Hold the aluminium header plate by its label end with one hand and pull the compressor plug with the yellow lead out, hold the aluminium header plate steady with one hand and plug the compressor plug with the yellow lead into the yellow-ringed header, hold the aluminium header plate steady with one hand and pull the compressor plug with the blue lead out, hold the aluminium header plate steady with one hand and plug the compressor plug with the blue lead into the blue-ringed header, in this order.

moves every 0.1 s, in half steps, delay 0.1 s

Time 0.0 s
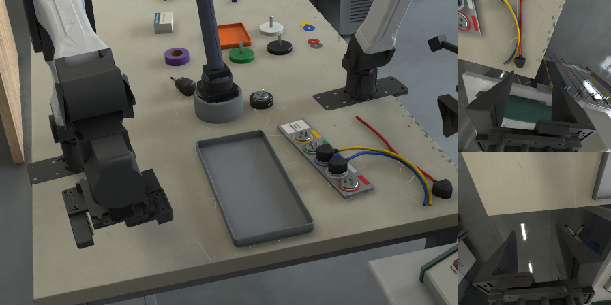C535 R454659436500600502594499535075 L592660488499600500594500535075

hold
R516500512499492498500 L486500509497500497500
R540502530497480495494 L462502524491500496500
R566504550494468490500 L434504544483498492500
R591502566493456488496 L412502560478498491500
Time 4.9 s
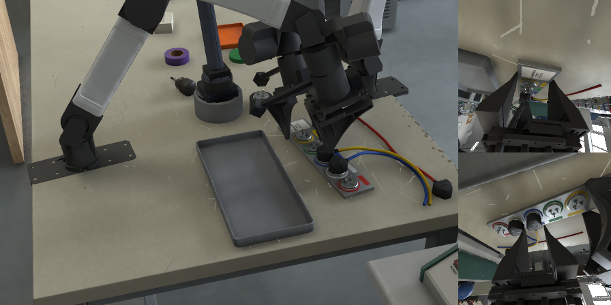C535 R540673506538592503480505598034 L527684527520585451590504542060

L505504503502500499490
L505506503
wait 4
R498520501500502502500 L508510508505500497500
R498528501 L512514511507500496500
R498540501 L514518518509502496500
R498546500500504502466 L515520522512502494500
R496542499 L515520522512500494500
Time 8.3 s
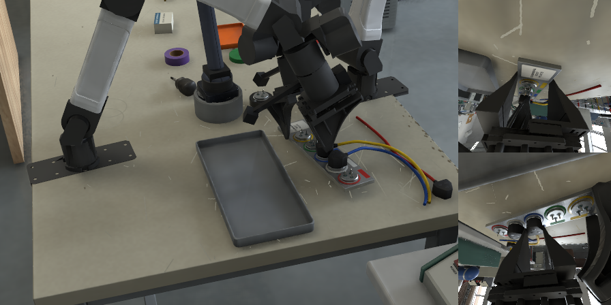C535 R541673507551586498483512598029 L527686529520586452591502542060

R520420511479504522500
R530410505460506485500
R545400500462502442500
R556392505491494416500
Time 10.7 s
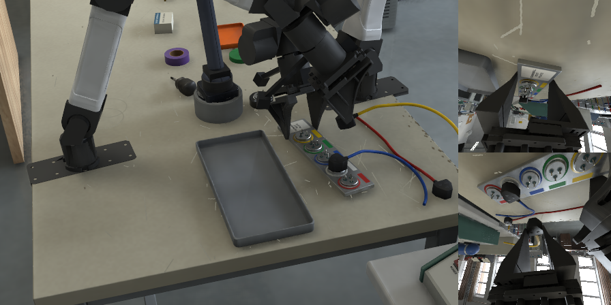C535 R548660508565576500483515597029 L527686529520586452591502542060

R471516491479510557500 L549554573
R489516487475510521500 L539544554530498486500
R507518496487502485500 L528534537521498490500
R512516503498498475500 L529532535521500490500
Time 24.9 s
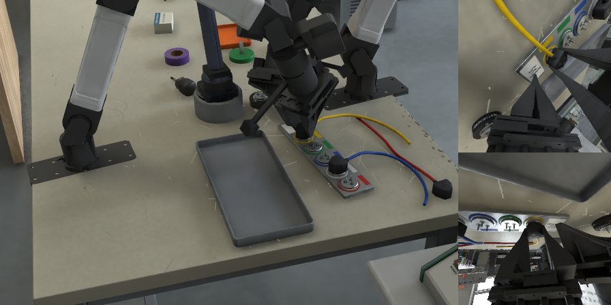C535 R532679526537587532429505570029 L521683535475578442474437427000

R424576480490504541500
R481516492497502512500
R520474503500500490500
hold
R504490499500502498500
R500494500500502500500
R500494502500500500500
R500494500
hold
R500494500500500500510 L522532520515502489500
R502496500500500500504 L514516511510500494500
R503496505 L503500505502498499500
L501496504
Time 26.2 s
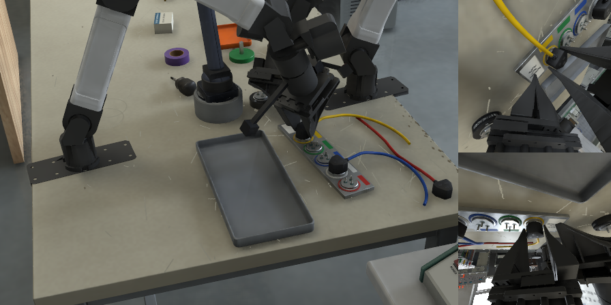C535 R533678526539587532429506570033 L521682534475577442474437427000

R504492501 L501496504502498499500
R506476499500500498500
R509458498501500496500 L493492504501500502500
R509444498501502496500 L488464509501500504500
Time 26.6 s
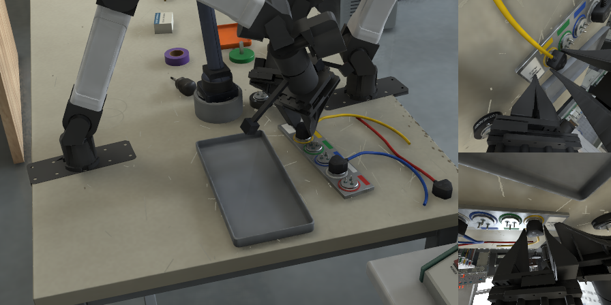C535 R533676526539587531429506570033 L522682535476578442474437427000

R508438492 L483434510502496511515
R517454469498508500500 L484428496507476522500
R528476441496512501503 L493442476513452534518
R535492420495518503500 L500468463516434537500
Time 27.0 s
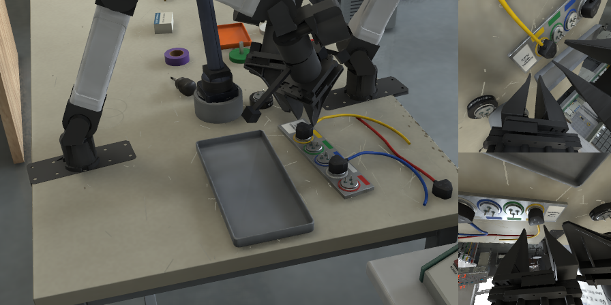C535 R534670523539587530431506572033 L520673535475577442484437424026

R535504414495520505500 L506484458516428537515
R533510413496522507500 L510490459517426535500
R533510411496522507500 L513494462515426534515
R533508411497522505500 L514494464511424533500
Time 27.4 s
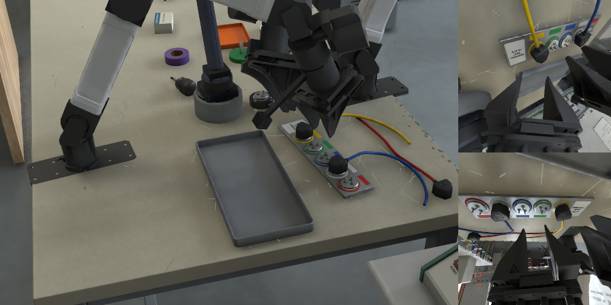C535 R540670510541588524439507579036 L521671528483578440530446421056

R530508417497522505500 L516494469505424532515
R518518441499516506503 L518496475503424531500
R508528465 L519498480499424531500
R498528483 L522500485497424530500
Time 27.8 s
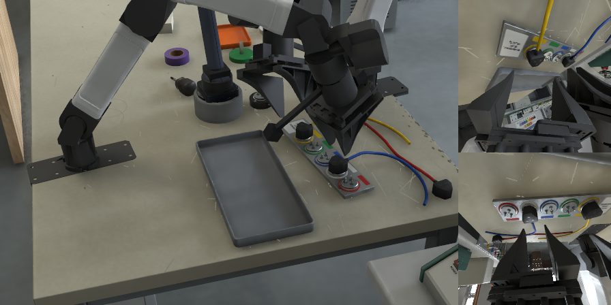C535 R545671498541589519447507584036 L524670523495578438571459443074

L523500489493424529500
R498516491499504504503 L526502494491424531500
R496518493 L527504498488426532500
L521502490494426536500
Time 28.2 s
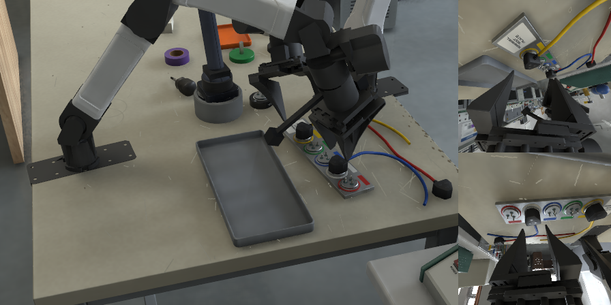C535 R545672497541589518448507585039 L528671522509577436594473481074

L516502483498426536500
L514504476502428537500
L509510478502430537500
L510530484504446528500
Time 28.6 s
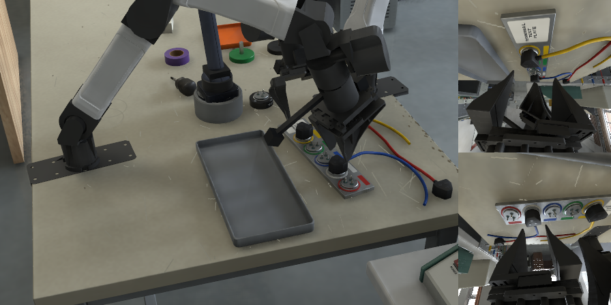C535 R545672497541589518448507585039 L531672519519579441597494523074

L510550492504464517500
L509556498
L507552504
L503538503
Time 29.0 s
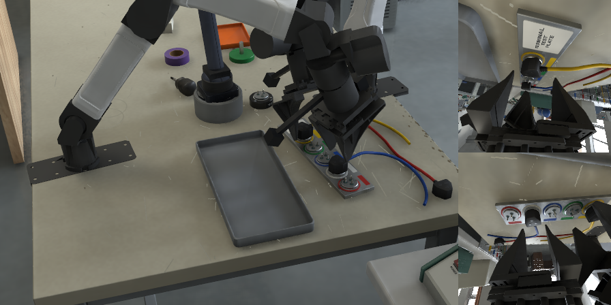C535 R545672497541589518448507585039 L532679518522581446591503542074

L501530502
L501522502
L503520505502498500460
L501514504502498500460
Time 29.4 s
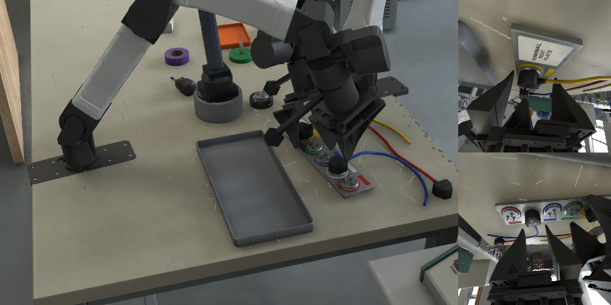C535 R545672497541589518448507585039 L532683518522581446591503542070

L501512502502498500460
L507512506502498499490
L507512506502498499490
L507512506502498499490
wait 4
R496520493501500502500 L508516510505498497500
R496526493 L510520517507500496500
R495532495 L513526524512500494500
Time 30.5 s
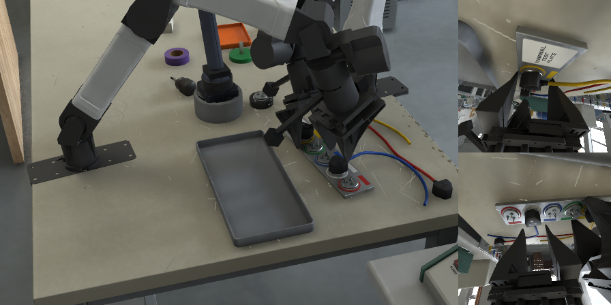C535 R545673497541589518448507585039 L531683518521581446591504542059

R497536497 L517532531515500495500
R497536497 L519534531516500493500
R497538497 L519536533518500494500
R497536497
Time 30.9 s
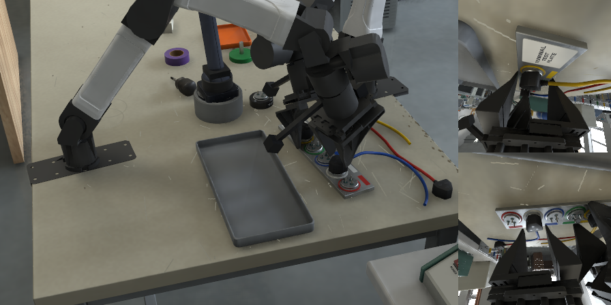C535 R545676497541589518448507585039 L531683518521582446591504542059

R497532495
R497526495
R497520497501498502461 L517534533
L517528531516500493500
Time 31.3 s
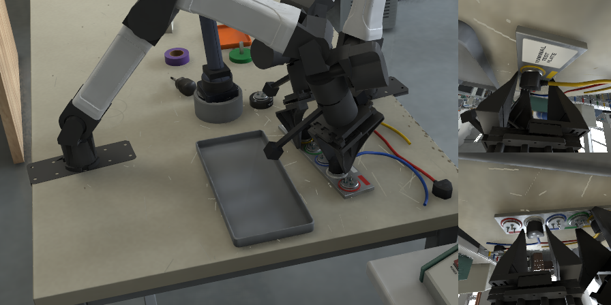C535 R545679497541589518448507585039 L531684518521582446591504542059

L518524529514500493500
L520530538518500492500
L526538547523502491500
L531544552527500490500
L534548557529500488500
L533548559529502488500
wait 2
R521464499509496469500 L542558574539502484500
R538418503517492446500 L551568590545502482500
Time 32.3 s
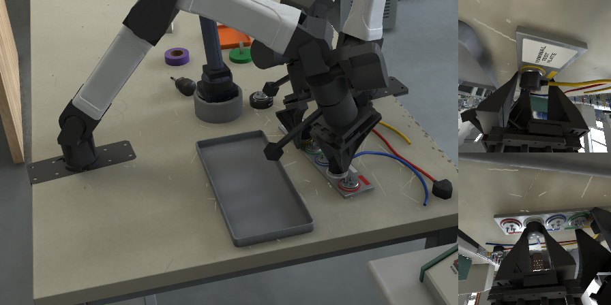C535 R545679497543588520447506585029 L531684518521582447591504542059

R539406509520492466500 L556574601552502481500
R532404514516494500500 L561578609554502480500
R529404509491500514500 L560576611554502480500
R529406499464504504500 L559574608554500482500
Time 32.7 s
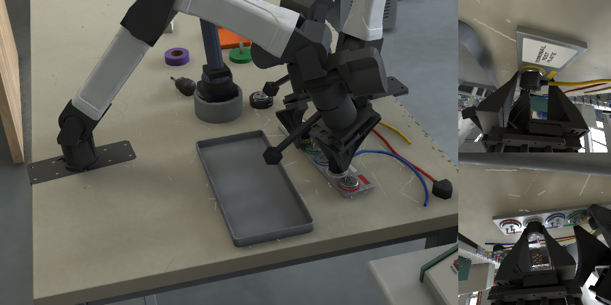C535 R545678497537590525446499584030 L532685519522583448591502541060

R545394490457504463500
R560384489470500425500
R563382496503494415500
R560384508531486427500
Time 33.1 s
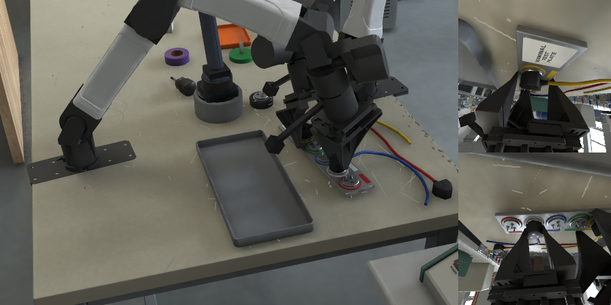C535 R545677496544589511448516584030 L532685519522582448591503542059

R546398513540488468500
R533408516530494505500 L557574608
R530412511496500518500
R531410499466506504500
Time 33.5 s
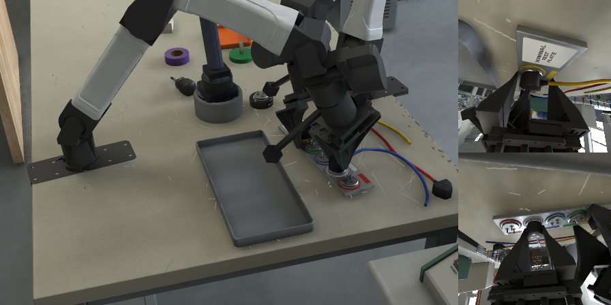C535 R545677497540588525446501584029 L532685519521582448591503541060

R546398494460504462500
R563388492472500426500
R564386498505492415500
R561388510534486426500
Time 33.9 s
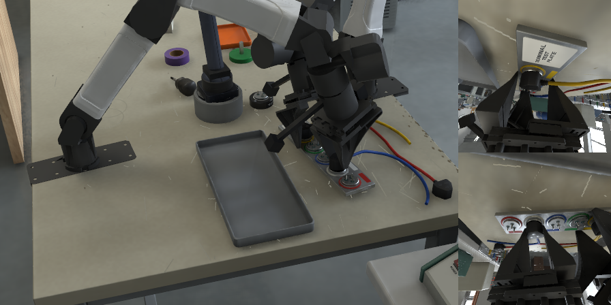C535 R545676496547588511448517584029 L532685519522582448591503542059

R548400515542488469500
R533412518530494505500
R529414509494500517500
R530412497466506504500
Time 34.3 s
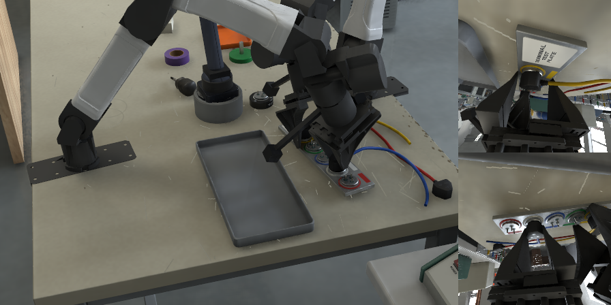C535 R545677497538590524446500584029 L532685519522582448591503541059

R545400492457504463500
R562388490472500426500
R563386496507492415500
R560388508536484426500
